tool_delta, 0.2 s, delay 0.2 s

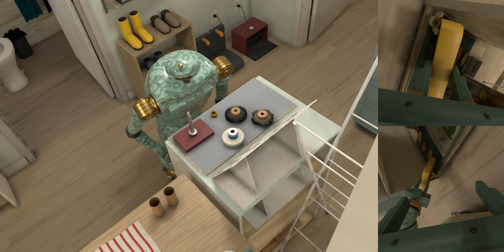R -234 1846 1212, 80 60 -6, -60 79 -8, 110. L 74 1958 1274, 51 73 -45, 56 -68 -47, 29. Base. Camera 2113, -12 76 64, 99 15 0

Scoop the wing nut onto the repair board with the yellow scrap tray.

L501505505501500500490 B500500500
